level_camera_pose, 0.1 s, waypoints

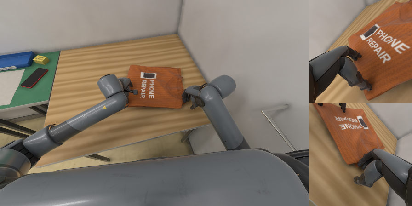R 179 536 311, 6 99 -14, -42 16 89, 35, tips 17 21 123, 26 72 125, 6 72 124, -15 72 121. L -145 543 380, -1 100 0, -2 0 -100, 92, tips 17 7 123, 29 -101 125, 6 -102 125, -18 -102 121. Base. Camera 564, 0 86 50, 100 0 0
R545634328506599486458516589035t500500500i500500500m500500500r500500500 L464636345499600500498500400092t500500500i500500500m500500500r500500500 B500500500

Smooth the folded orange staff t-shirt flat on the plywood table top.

R545635328507599485458517589035t500499500 L464637345499600500498500400089t501498500i500499500r500501500
